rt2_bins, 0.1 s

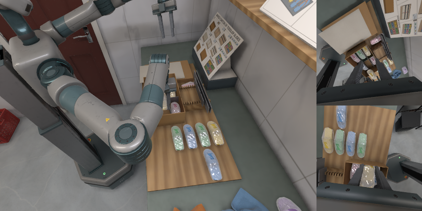R 419 -458 1008, -4 -5 -100, -86 51 1, 42. L 695 -164 1189, -14 -36 -92, 61 -77 21, 48. Base. Camera 138 -887 1631, 33 56 -76, 80 -59 -8

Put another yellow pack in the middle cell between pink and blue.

0 129 129 122 128 128 128 181 128 128 128 128 128 128 160 128 128 128
